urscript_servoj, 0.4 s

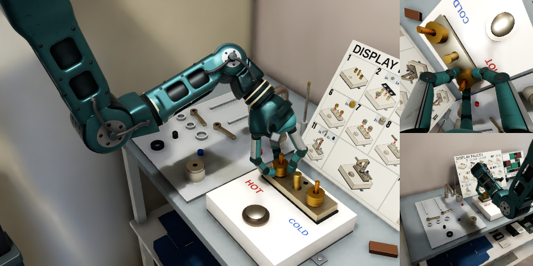R joints 11 6 98 -47 -78 -119, 442 -179 88, 7 -22 -97, -28 93 -23, 30, tips 0 -23 152, 18 10 152, -22 13 152. Torso joints 829. Base. Camera -131 -602 693, 52 61 -59, 74 -67 -4
servoj([0.1874, 0.1059, 1.7154, -0.8175, -1.3546, -2.0711])
rq_move(204)
set_thumb([0.000, -0.023, 0.152])
set_index([0.018, 0.010, 0.152])
set_middle([-0.022, 0.013, 0.152])
set_torso([0.829])
set_base([0.000, 0.000, 0.0000])

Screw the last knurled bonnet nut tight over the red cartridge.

servoj([0.1724, 0.4160, 1.2617, -0.9349, -1.9280, -1.4354])
rq_move(230)
set_thumb([0.000, -0.013, 0.149])
set_index([0.006, 0.003, 0.146])
set_middle([-0.009, 0.005, 0.146])
set_base([0.000, 0.000, 0.0002])
